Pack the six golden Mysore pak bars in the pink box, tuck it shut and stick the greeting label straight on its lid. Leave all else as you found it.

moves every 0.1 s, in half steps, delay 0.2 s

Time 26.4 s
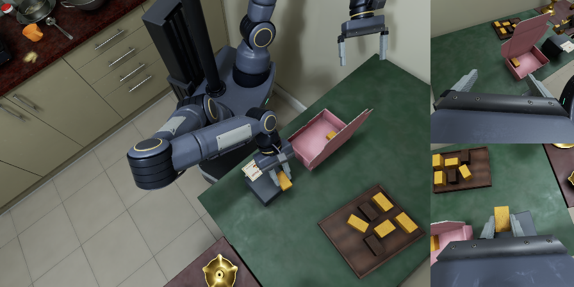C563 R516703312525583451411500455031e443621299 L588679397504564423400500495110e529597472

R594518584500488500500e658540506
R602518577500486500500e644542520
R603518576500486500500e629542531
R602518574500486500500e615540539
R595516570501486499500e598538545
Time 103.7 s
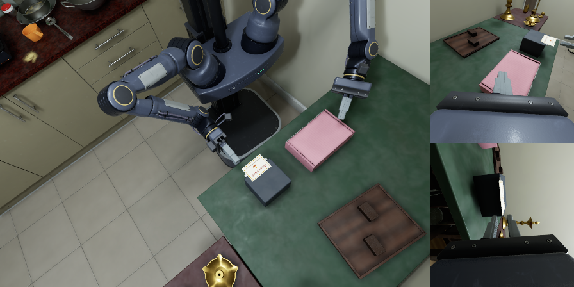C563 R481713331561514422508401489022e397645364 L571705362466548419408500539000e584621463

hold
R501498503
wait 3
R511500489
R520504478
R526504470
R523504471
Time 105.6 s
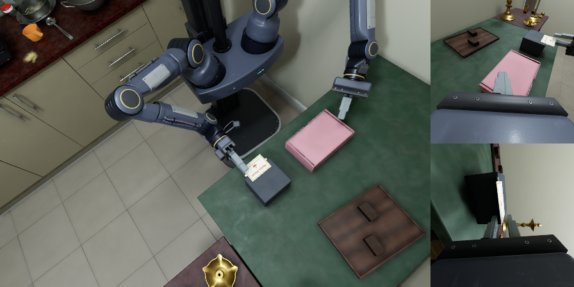C563 R488714323560514421508401489022e402647360 L571705362466548419408500539000e584621464

hold
R499498502499498502500
R499498502494498508500
R499496502487500514500
R499496502487500516500
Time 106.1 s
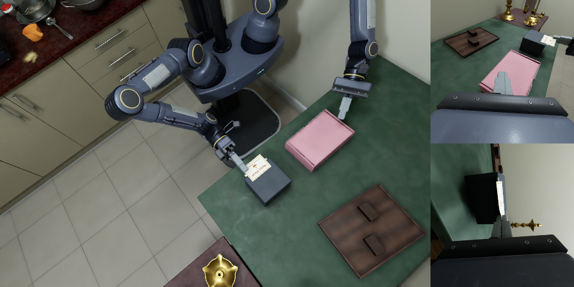C563 R488714323560514421509401489000e402646360 L571705362466547419408500539000e584621464

R499496502489500517500
R499498502493500510500
hold
hold
R499498502499500502500
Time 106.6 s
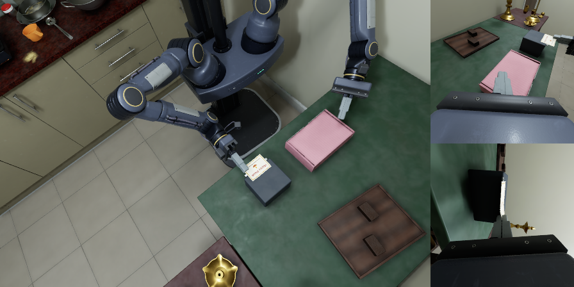C563 R488713323558513420521402499000e405644360 L571705362466547419408500539000e584621463

R499496502496500505500
R501492503496500505500
R501490503
R501488503
R501488503501500498500
R503486503503500497500
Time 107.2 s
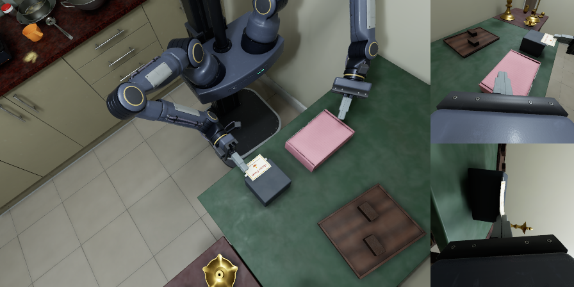C563 R488712323558513420523403501000e406643360 L571705362466548419408500539000e584621463

R501486503504500495500
R501486503504500495500
R499490502
R501494503501500498500
hold
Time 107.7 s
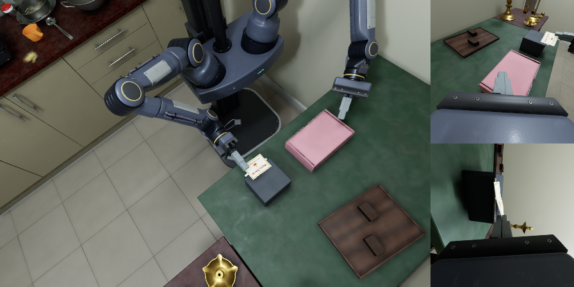C563 R489709323558514420520402498000e406640361 L571705362466547419408500539000e584621464

R499498502
hold
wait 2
R497498501
hold
hold
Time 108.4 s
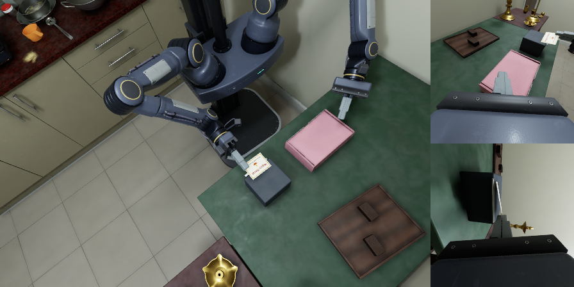C563 R489708323559514420520402497000e406640362 L571705362466548419408500539000e584621464

R500496504
R503484514
R512472527503500499500
R546474539505500498500
R583486546507500499500
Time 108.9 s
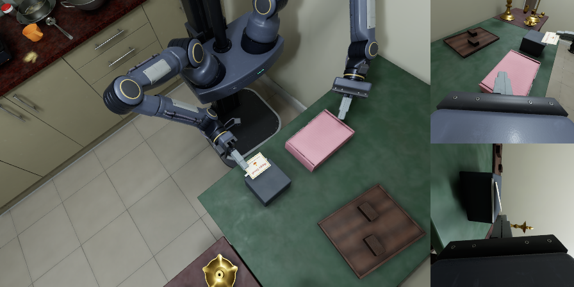C563 R489707324558514420520402497000e406639362 L571705362466548419408500539000e584621464

R604498546510500498500
R611500547510500498500
R611500547510500498500
R608500548510500498500
R608500548510500498500
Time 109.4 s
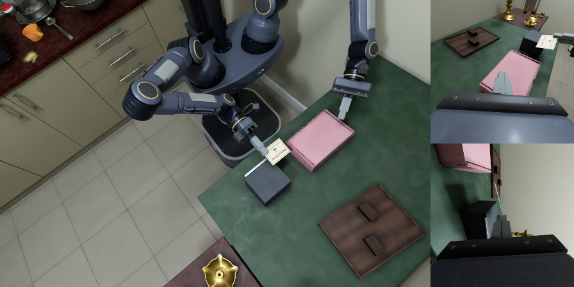C563 R509704335559518421518402490000e423641355 L571705362466548419408500539000e584621463

R608502548509500499500
R600508542509500499500
R588518537508500497500
R558530522505500498500
R527536507
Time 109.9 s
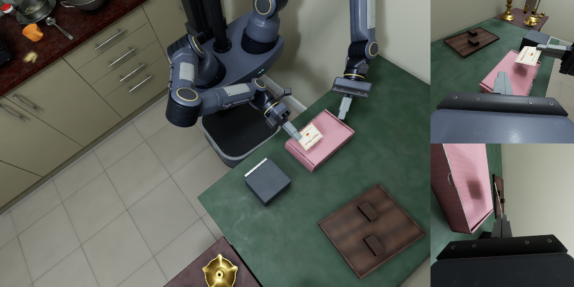C563 R538705346559524423516403482000e451648352 L571705362466547419408500539000e584621464

R506524500
R500508500
hold
hold
hold
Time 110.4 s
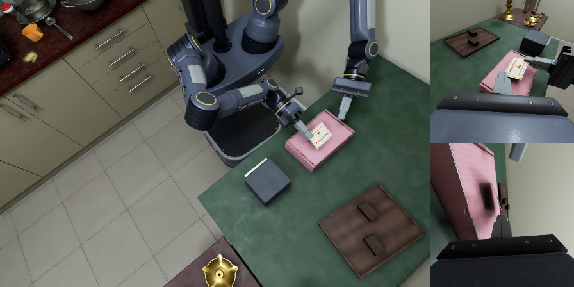C563 R546712349559525423516403480000e461655352 L571705362466547419408500539000e584621464

hold
hold
hold
hold
R497508501 L487504495506502496500
R497518501 L475510487512502492500
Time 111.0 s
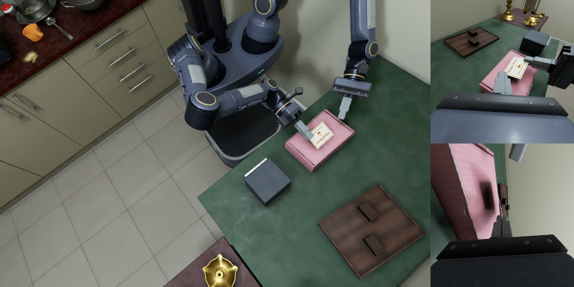C563 R546712349559526423516403480000e461655352 L571705362466547419408500539000e584621464

R498524499 L463514480518504488500
R498520499 L459518478523504488500
R497512501 L459520478523504488500
L463524480520502489500
L475526487513502490500
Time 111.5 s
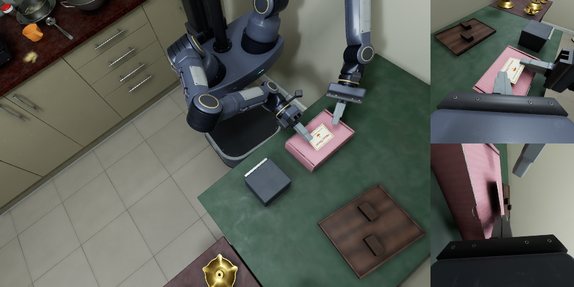C563 R546716349559525423516403480000e462658352 L565709358467559426409501541000e578618456

L487524495507502494500
L496524500
L498522499
L499514502
hold
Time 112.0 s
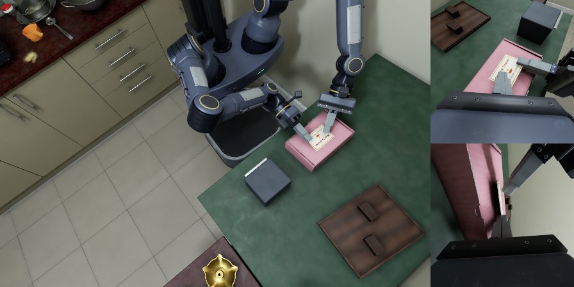C563 R546717349559525423516403480000e462658352 L559715355470569434410503543000e571617447

hold
hold
hold
L500502500
L500506500
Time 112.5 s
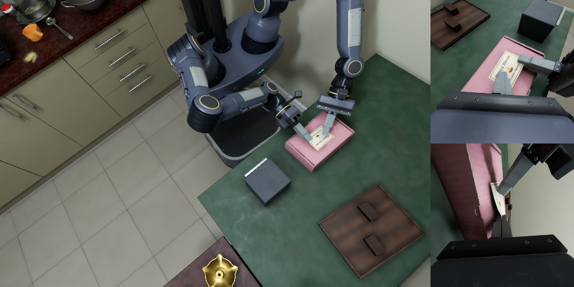C563 R546717349559525423516403480000e462658352 L559717355470569434410503543000e573619447

hold
hold
hold
L497502503
hold
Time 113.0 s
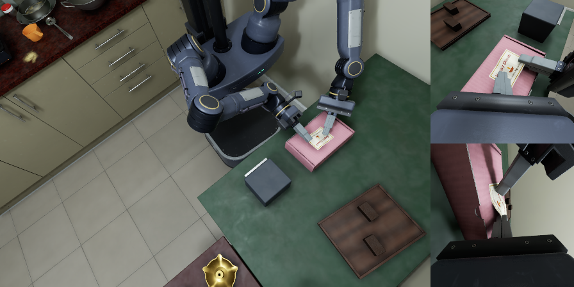C563 R546717349559526423516403480000e462658352 L560718355470568433410503543000e573620446

L499502502
hold
hold
R499498502500500500510
hold
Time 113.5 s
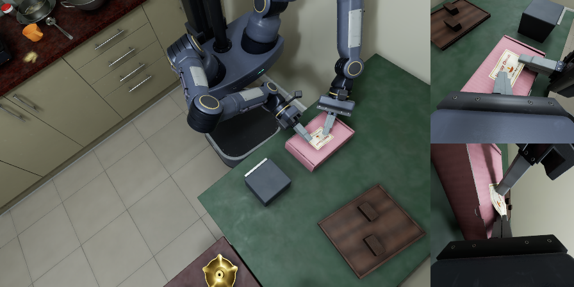C563 R546717349559526423516403480000e462658352 L559718355470568433410503543000e574620447

L499504502
R498502504
R498502506
R489498517
R475492529502498501503
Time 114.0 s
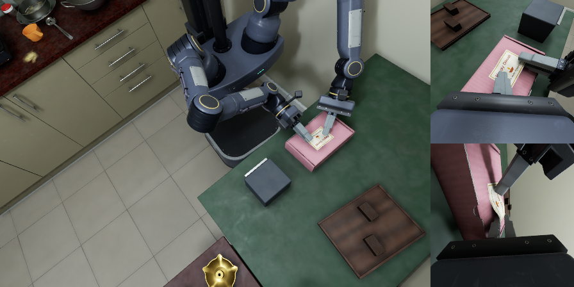C563 R546716348559525423515403480009e462658352 L559718355470568433410503543000e574620447

R460480529e476488496
R449464513502500501517 L497504503
R433448489505500504500
R419438470510500508536
R415438455518500514500
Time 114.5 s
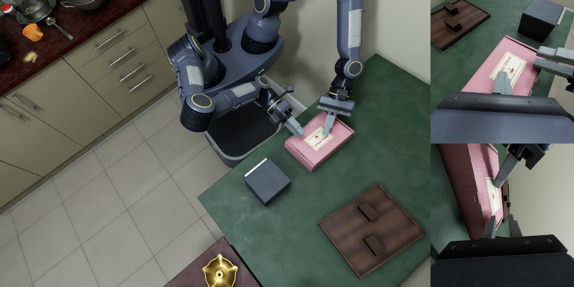C563 R537711353559527424516404479029e457655351 L559718355470568433410503543000e574620447

R424446453523500518534 L499504502
R440458462521500517500e397404563
R460472477517500511500e435438551
R479484487
hold
